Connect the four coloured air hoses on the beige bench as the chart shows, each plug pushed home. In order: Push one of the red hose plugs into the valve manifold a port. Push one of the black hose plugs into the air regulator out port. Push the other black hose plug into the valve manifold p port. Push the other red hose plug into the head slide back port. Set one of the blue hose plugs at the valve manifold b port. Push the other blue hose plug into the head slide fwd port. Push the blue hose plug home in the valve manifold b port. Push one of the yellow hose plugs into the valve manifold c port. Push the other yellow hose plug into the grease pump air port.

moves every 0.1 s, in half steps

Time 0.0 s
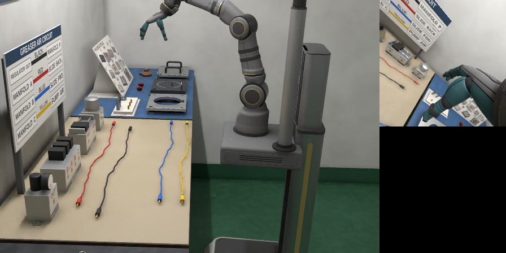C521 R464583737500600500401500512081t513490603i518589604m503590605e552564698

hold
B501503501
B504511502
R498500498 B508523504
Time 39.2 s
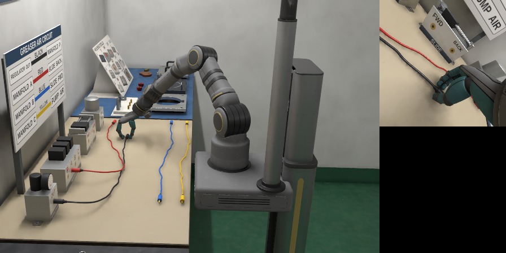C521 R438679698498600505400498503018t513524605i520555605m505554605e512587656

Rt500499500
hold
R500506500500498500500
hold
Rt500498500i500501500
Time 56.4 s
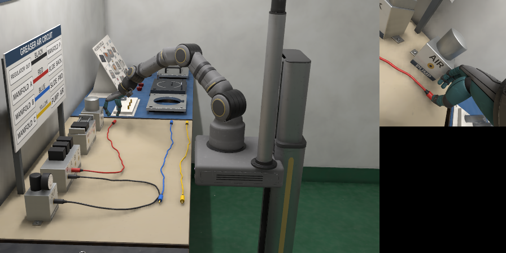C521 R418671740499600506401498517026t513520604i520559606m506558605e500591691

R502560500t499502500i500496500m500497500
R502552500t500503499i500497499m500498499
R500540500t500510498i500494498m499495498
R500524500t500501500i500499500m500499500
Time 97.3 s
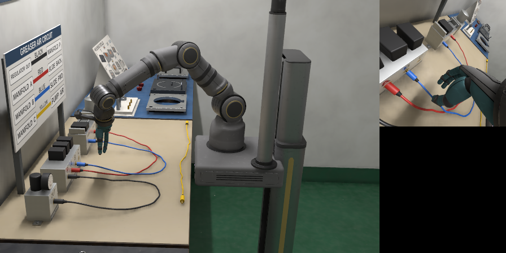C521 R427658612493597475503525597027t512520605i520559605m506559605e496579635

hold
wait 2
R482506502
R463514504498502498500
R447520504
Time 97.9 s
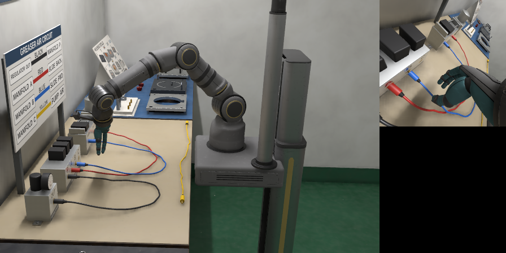C521 R425659612493597475503525597027t512520605i520559605m506559605e494581635

R443522504498504498500
R445522504500504498500
R449526505
R459532504500502498500
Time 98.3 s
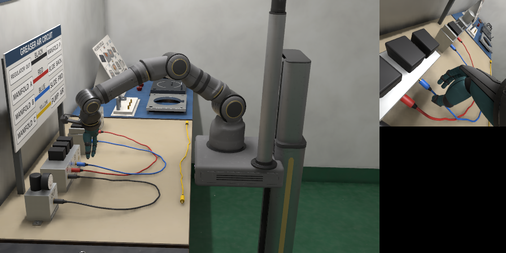C521 R416663612494597475505525597027t512520605i520559605m506559605e487589633

R472538503
R484536500
R492530501
R496518502
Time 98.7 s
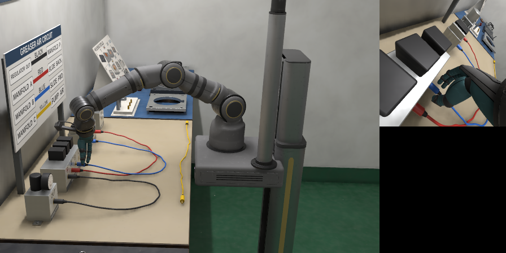C521 R412669612495597475506525597027t512520605i520559605m506559605e484595631

R500510502
hold
hold
hold
Rt500504500i500497500m500497500
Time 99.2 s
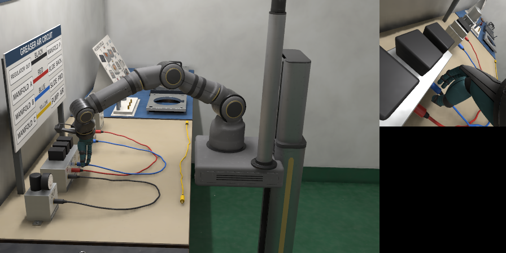C521 R412670612495597475506525597026t512520605i520559605m506559605e483596631

Rt500506500i500494500m500495500
Rm500495500
Rt500505500i499494500m500495500
Rt500505500i499494500m500495500
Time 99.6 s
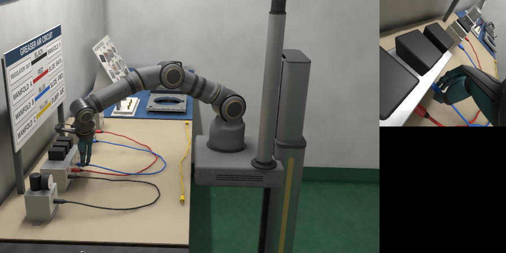C521 R412670612495597475506525597014t512526605i520552606m506553605e483596631

Rt500505500i500494500m500495500
Ri500499500m500495500
Rt500500499m500495500
Rt501507498i499494498m500498499
Rt502518493i498489496m499493496
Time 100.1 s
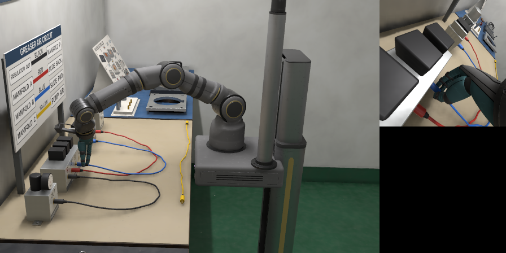C521 R412670612495597475506525597010t512527605i520551606m506549606e483596631

Rt503524491i498487496m499491495
hold
Ri498487495
R498500502500496504500t502522491m499491495
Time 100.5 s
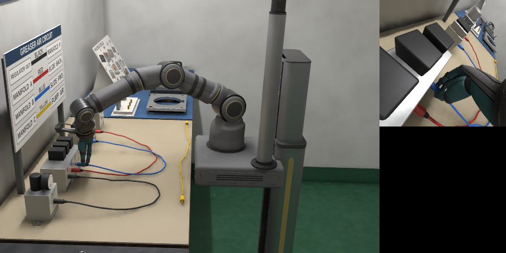C521 R412670612495597475506525597007t513530604i521550606m505548605e483596631

R498502504499494506500t502523490i497486494
R492500501499494506500t503526488i496485494m499489494
R488500501t504528486i496484493m500488494
R484498498t504529486i496483493
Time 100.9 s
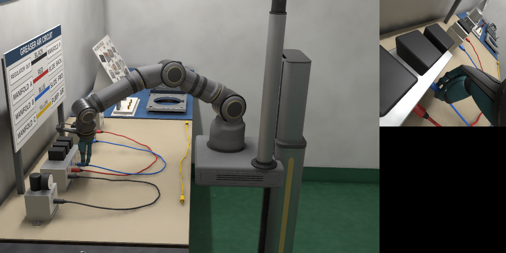C521 R412670613493596475503526597006t511530604i521550606m504547604e484595632

R480498498
R474498497i495484493m499488493
R470498497
R470498495
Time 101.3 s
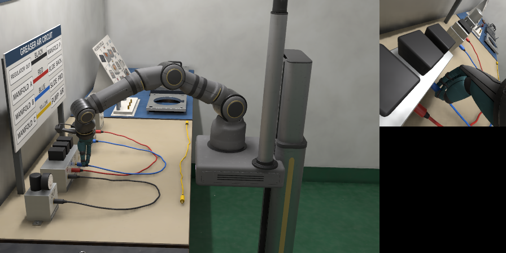C521 R411670612494597475503525597006t511531604i518551606m504548605e483597631

R470496495
R472498499
R476500501
Rt507519491m500487494
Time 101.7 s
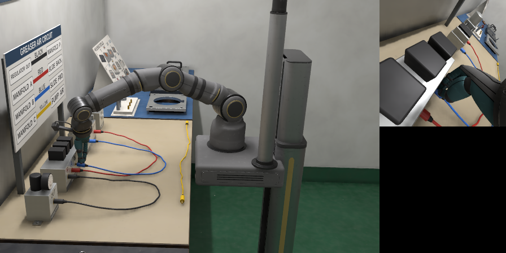C521 R408668613493596475503526597000t508538602i517547605m505549605e482598631

Rt507513494i501490496m500490495
R492512497t506508497i502493498m500493497
Rt506503499i502496499m500496498
Rt505500500i501498499m500498499
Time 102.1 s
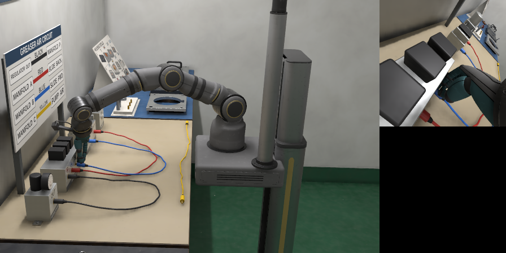C521 R408668613493596475503526597000t508537602i519546605m505548605e482598631

hold
R492512495
R491510493
R489510493i500498500
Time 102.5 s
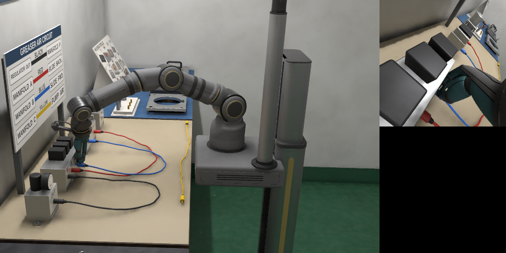C521 R408669613492596475502526597000t509535602i519546604m505548604e482598631

hold
hold
hold
R494506497
R498502500t502501500
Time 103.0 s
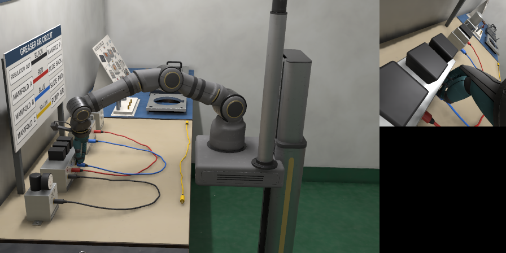C521 R407669613492596475503526597000t510535602i519547605m505549605e482599631

Rt501500500i500499500m500499500
R498502500t500499500i500501500m500501500
Ri500502500m500502500
Rt500498500i500503500m500503500
Rt500497500i500503500m500503500
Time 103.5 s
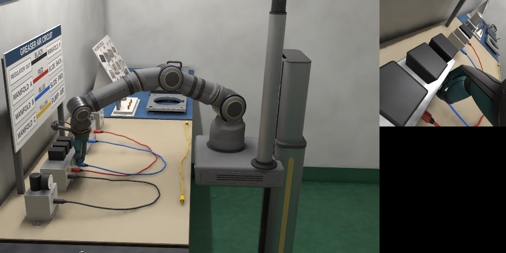C521 R407668613492596475503526597002t510534602i519548605m505550604e482598631

Rt500492501i500508500m500506500
Rt502486502i501512501m500507501
Rt502489502i501513501
Rt502493501i501510500
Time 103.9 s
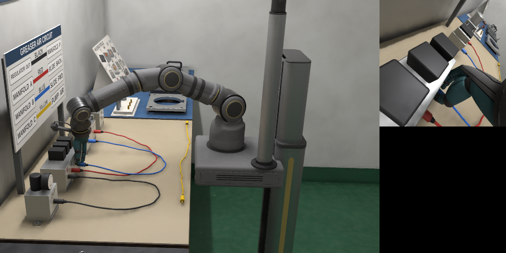C521 R407669612492596475502526597019t511525604i519556605m505556605e482598631

Ri501507500
Rt501499500i502504500m500501500
hold
R506500505i502501500
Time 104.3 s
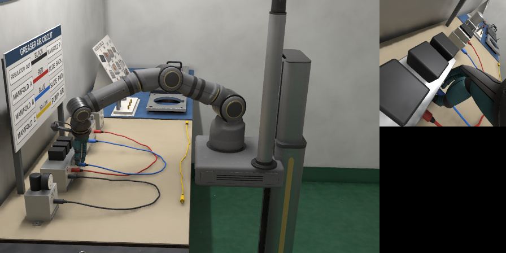C521 R408669612492596475502526597028t512521604i520563605m505559605e482598631

R512500503i501500500
R518500504i501499500
R522502502i500497500
R518504502i499496500
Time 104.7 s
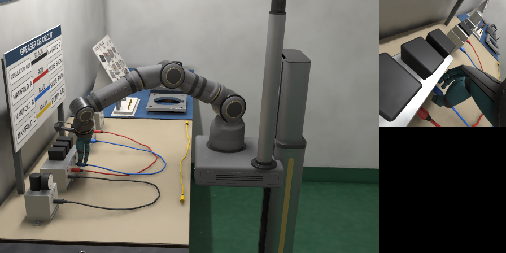C521 R410669613492596475502526597027t512520604i521561605m505559605e484595631

R510506501
R506506501
R504506500
hold
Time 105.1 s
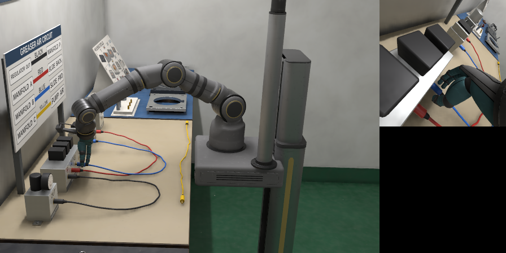C521 R411670612492596475502526597026t512520604i520559605m505559605e484594631

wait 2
R502498502t500502500i500498500m500498500
Rt501503500i500499500m500498499
R504498502t501510498i499495499m500494498
Rt500503500i500496500m500495500
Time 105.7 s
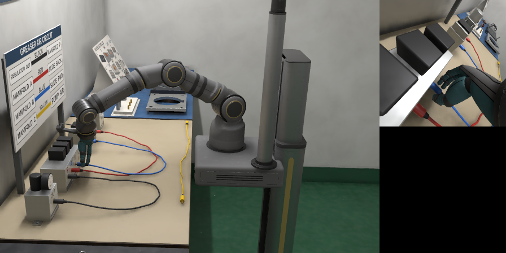C521 R412670613492596475502526597020t513524604i520557605m505556605e485594631

R502500502t500502501
Rt500500501i500497501m500497501
Rt500503500i500496500m500496500
Rt500505500i500495500m500495500
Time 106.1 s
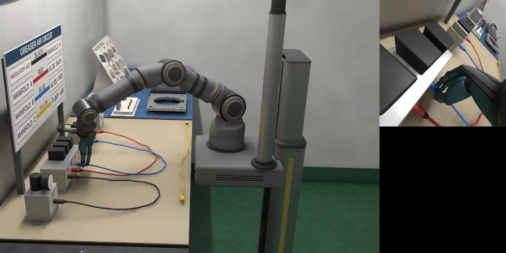C521 R412670613492596475502526597013t513526604i520552606m505551605e485594632

Ri500494500m500495500
Rt500499500i500499500m500495500
Rt501508497i499496498m500497498
Rt502518493i498493496m500494496
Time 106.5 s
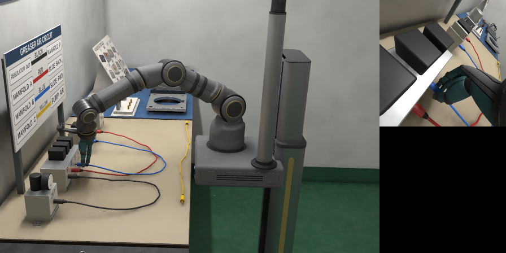C521 R412670613492596475502526597010t513526605i520550606m505547606e485594632

Rt502525490i498489496m499492495
Rt502523491m499491495
hold
hold
Ri498489495
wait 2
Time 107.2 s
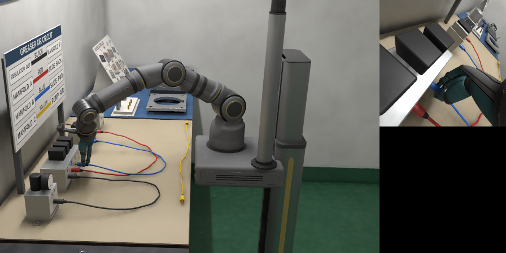C521 R412670613492596475502526597007t513529604i519550605m505548605e485594632

R496498502t503526488i498487495m499489494
R494498501t504527487i498486495m499488494
R492498499i498485494m500487493
R490498499t504527487
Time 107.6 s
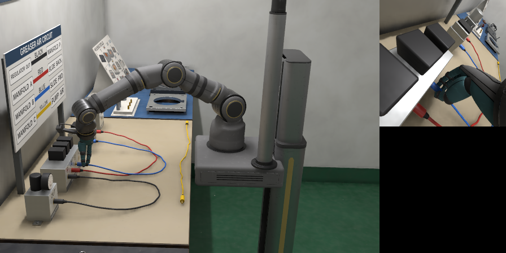C521 R412671612493596475502526597007t512530604i520550605m506548605e484594631

R484498498t504528487
R478496498
R476498497
R474498497
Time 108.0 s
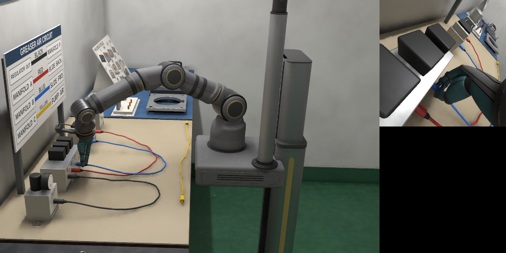C521 R411670612493597475503525597007t513529604i521550605m507548605e483596631

R472498495
R479498494
R478498496
R478500498
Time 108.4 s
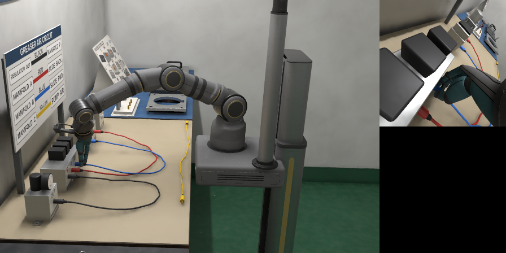C521 R410670612494597475503525597007t513530604i521550605m507548604e483598631

hold
hold
R492500499
R502500500e509478511
R506500501
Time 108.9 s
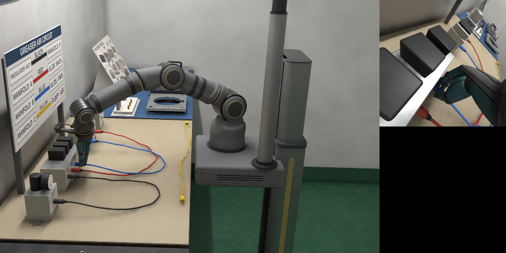C521 R411670612493596475503526597007t513529604i521550605m507548604e483597631

R508500501t502522491i497489496m498490496
Rt500508498i499496499m499497499
R502500500t499500500i500501500m499500500
Rt499499500i500501500m500501500
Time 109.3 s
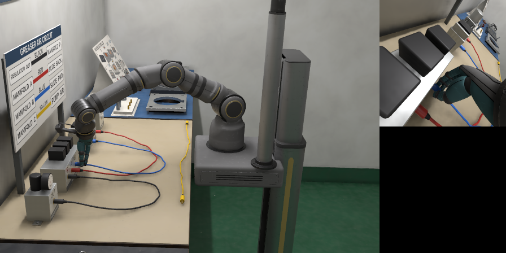C521 R411670612492596474502526597009t514528605i521551606m507548605e484595632

Rt499499499i500502499m500502499
Rt499498499i500502499m500502499
Rt499495500i500505500m500506500
Rt499492500i500507500m499509500
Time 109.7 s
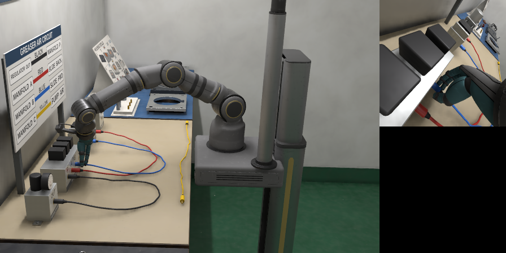C521 R411670612492596474502526597015t513526604i521554605m507552604e484595632

Rt499494500i499505500
Rm499504500
Rt500499500m499501501
hold
R502496502
R508478501
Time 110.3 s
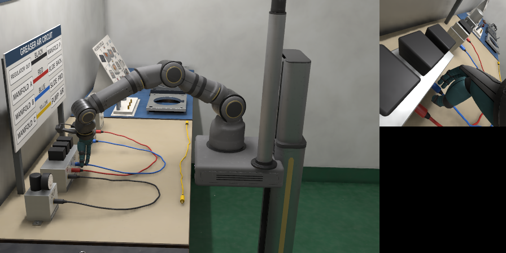C521 R411670612492596475502526597027t512520604i520559605m505559605e484595632

R520458502500498500500
R546440501502490500500
R572436500504478500500
R593442492506468501500
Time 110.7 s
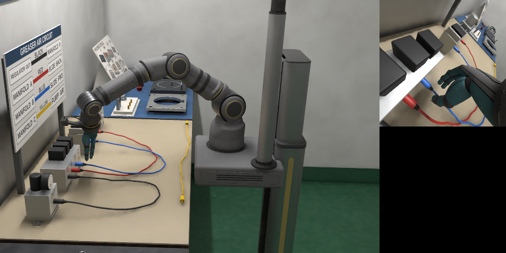C521 R417662612493597475497525597027t512520604i520559605m505559605e490586634

R602454483506464501500
R595472476508458501500
R583484473508454501500
R573494472508452503500
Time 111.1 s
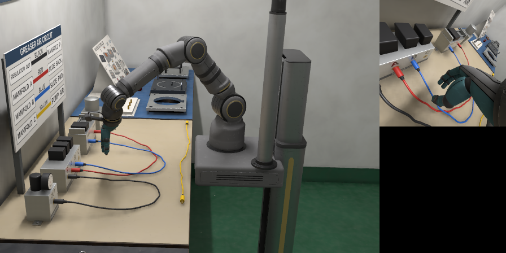C521 R432657609497597477478521595027t512520604i520559605m505559605e503574636

R570498467508452503500
R570500463508452503500
R572500461508452503500
R575502460508452503500
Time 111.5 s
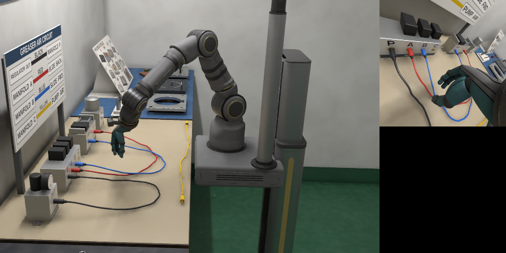C521 R445656603501598482449516585027t512520604i520559605m505559605e512569637

R575502460508452505500
R575502460508452505500
R575502460508452505500
R579504458506452505500
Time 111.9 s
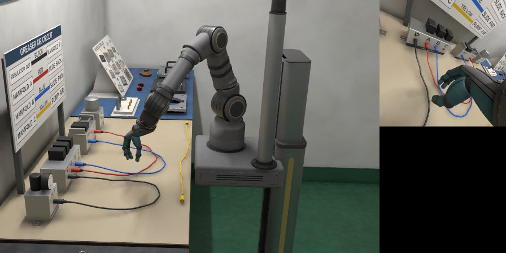C521 R458657596502599487427510568027t512520604i520559605m505559605e519566637

R581506456506452505500
R587506453504452504500
R590506451503452506500
R592506451503452506500
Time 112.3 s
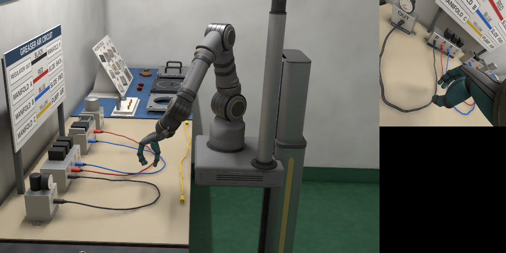C521 R470658589502600490413506549027t512520604i520559605m505559605e526564639

R592506451503452508500
R589506453501454506500
R585506453501456506500
R581506456501458506500
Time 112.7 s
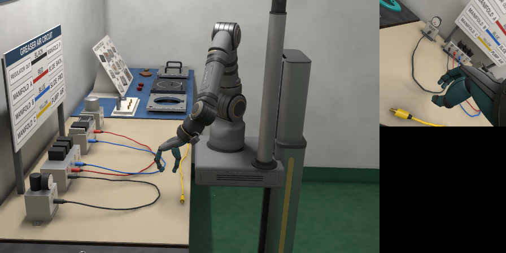C521 R485659581500600492403501523027t512520604i520559605m505559605e531563639

R572506461501462506500
R549504475502472504500
R525502489
hold
